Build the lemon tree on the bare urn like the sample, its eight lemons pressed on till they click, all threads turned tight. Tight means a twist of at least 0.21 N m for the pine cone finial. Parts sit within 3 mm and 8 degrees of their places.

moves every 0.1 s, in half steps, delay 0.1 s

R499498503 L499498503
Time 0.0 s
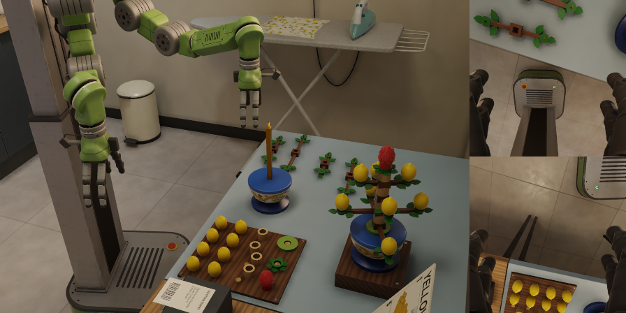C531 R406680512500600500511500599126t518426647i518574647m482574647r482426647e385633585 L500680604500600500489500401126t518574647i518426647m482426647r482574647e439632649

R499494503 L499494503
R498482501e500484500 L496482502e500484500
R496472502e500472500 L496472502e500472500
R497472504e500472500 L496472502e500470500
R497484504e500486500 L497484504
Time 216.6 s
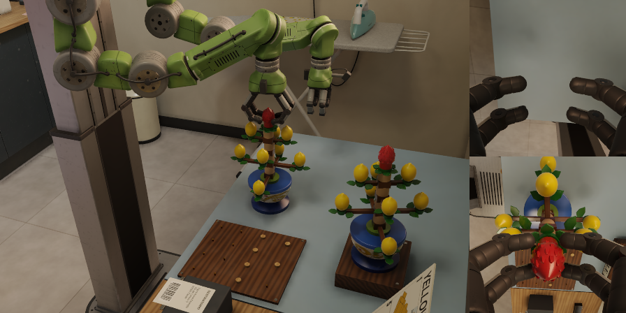C531 R511659548500600499598500481023t519480631i518520631m482519631r482480631e437620544 L554684609500600500469500405042t518529631i518471631m482471631r482529631e478624625

R497500497501392499500
R496500499500392500500
R497498500500392500500
R497498500500390500500
R497498500500390500500e501492499
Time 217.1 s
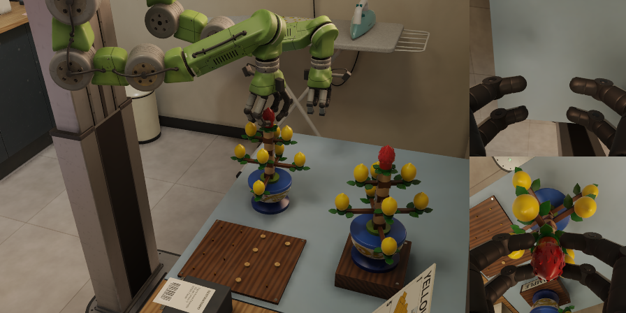C531 R511659548500600501568500573023t519480631i518520631m482519631r482480631e436615543 L554684609500600500469500405042t518529631i518471631m482471631r482529631e478624625

R497498500500392500500
R499498499500392500500e503496500
R499498499500392500500e503500500
R497500500500392500500e503504500
R497500500500392500500
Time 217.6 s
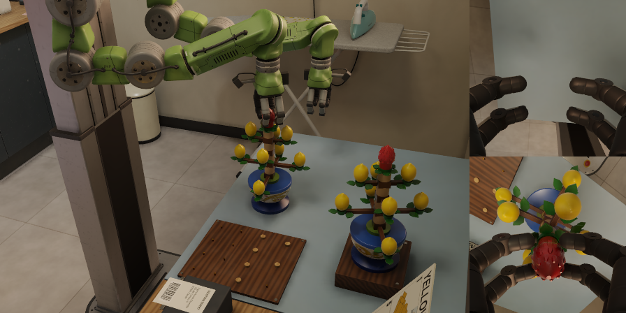C531 R511659548500600500473499596023t519480631i518520631m482519631r482480631e436613543 L554684609500600500469500405042t518529631i518471631m482471631r482529631e478624625

R497498500500392500500e501500499 Le503498500
R496498499501392499500e503504500
R496498499501390499500e503504500
R497498500500390500500
R497500500499392499500
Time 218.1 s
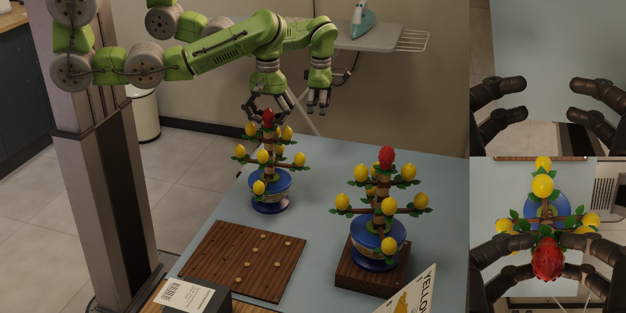C531 R511659548499600500404499527023t519480631i518520631m482519631r482480631e436614543 L554684609500600500469500405042t518529631i518471631m482471631r482529631e478624625

R497498500499392499500
R497498500500390500500
R497498500500390500500
R497500500500392500500
R497500500500392500500
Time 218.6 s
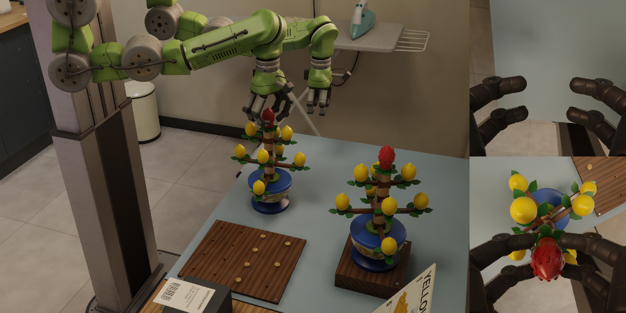C531 R511659548500600499427499432023t519480631i518520631m482519631r482480631e435609544 L554684609500600500469500405042t518529631i518471631m482471631r482529631e478624625

R499498499501392499500t499503500i500497500m500497500r500503500
R496498499501392499500t499506500i500495500m500495500r500505500
R496500499500400500500t500505500i500495500m500495500r500505500
R497500500500436500500t500504500i500495500m500495500r500505500
R497498500500484500500t500497500i500495500m500495500r500505500
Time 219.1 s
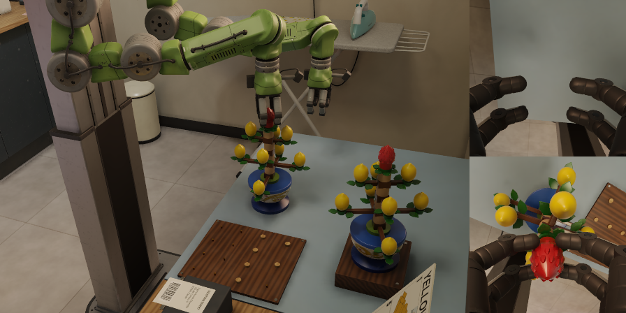C531 R511660548500600500513500401014t518485631i518515631m482515631r482485631e434608543 L554684609500600500469500405042t518529631i518471631m482471631r482529631e478624625

R497498500500542500500t500499499i500498499m500498499r500502498
R497500500500586500500t500501498i500496497m500496497r500505497
R497498500500606500500r500504497
R499498499500610500500
R499496499500610500500t500502499i500496498m500496498r500505497
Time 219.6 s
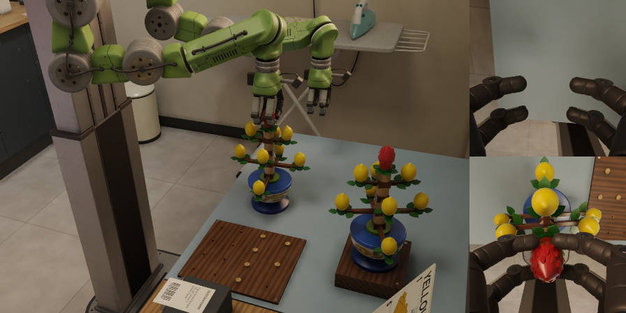C531 R511660548500600500456500410011t518485629i518512630m482513630r482487630e435611544 L554684609500600500469500405042t518529631i518471631m482471631r482529631e478624625

R497496500500608500500
R499496499500608500500t500503499i500495498m500494498r500507497
R499496499500608500500
R499496499499608499500t500503499
R499496499500608500500i500494497m500494497e504510499
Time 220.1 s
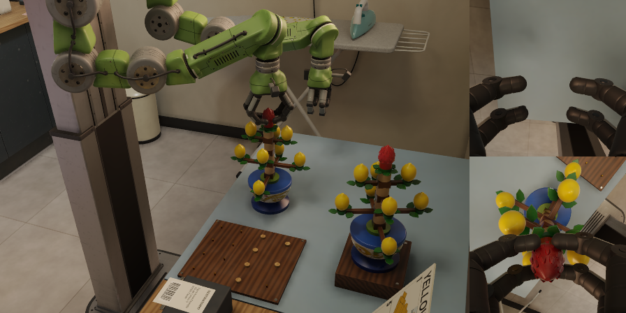C531 R511660548500600500400500491010t518486629i518512630m482512630r482487630e437617543 L554684609500600500469500405042t518529631i518471631m482471631r482529631e478624625

R499498499500608500500e504498499
R499498499500608500500
R499496499500610500500e504502499
R499496499500610500500e503498500
R497498497500608500500e503496500
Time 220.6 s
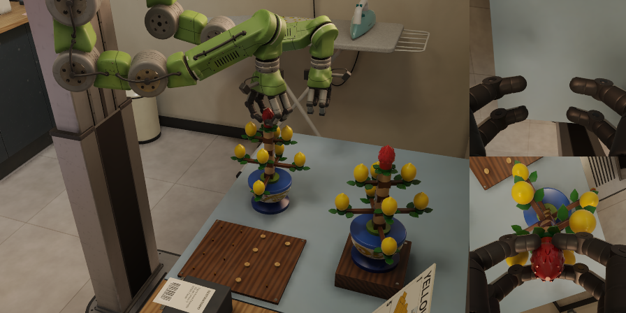C531 R511660549500600500440500580009t518487629i518512630m482512630r482488630e437619544 L554684609500600500469500405042t518529631i518471631m482471631r482529631e478624625

R497496497500608500500e503498500
R497496497500610500500e503498500
R497496497500610500500e503500500
R497496497500608500500e503498500
R497496497500608500500e503498500
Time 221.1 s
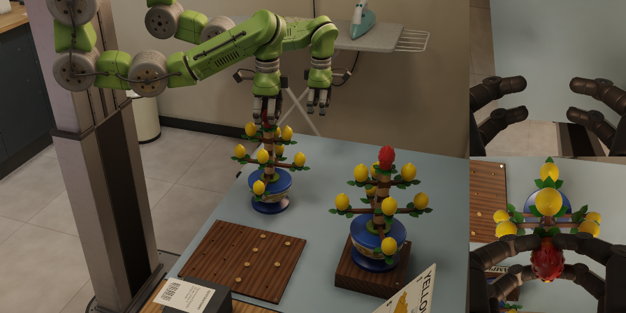C531 R511660548500600500537500593009t518487629i518512630m482512630r482488630e437619544 L554684609500600500469500405042t518529631i518471631m482471631r482529631e478624625

R497496497500608500500e501498499
R497496497500608500500e503498500
R496496499500610500500e501498501
R496496499500610500500e503498500
R499496499500608500500
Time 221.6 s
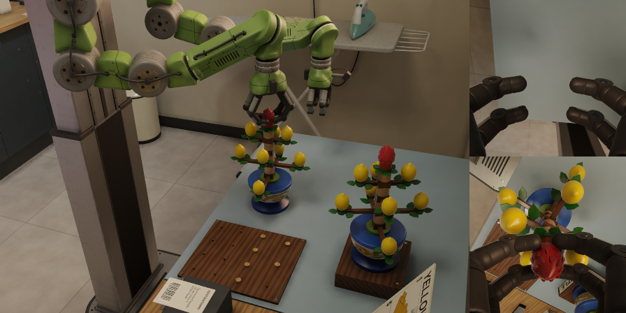C531 R511660548500600500599500517009t518486630i518512630m482512630r482488630e437619544 L554684609500600500469500405042t518529631i518471631m482471631r482529631e478624625

R496496499499608499500
R496496499499608499500e506512500
R497496500501602499500
R497496500501564499500
hold
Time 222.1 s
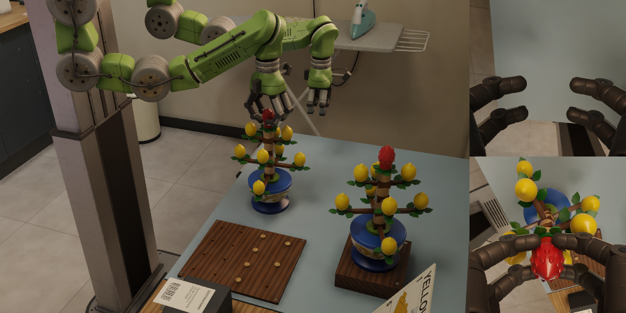C531 R511660548500600500570500429009t518486630i518511630m482512630r482488631e438623544 L554684609500600500469500405042t518529631i518471631m482471631r482529631e478624625

R497496500500504500500
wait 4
R497494500
Rt500504499m500494497r500507496
R497494500
hold
hold
Rt500502499i500497499m500497499r500504498
Rt500499500i500499500m500499500r500501500
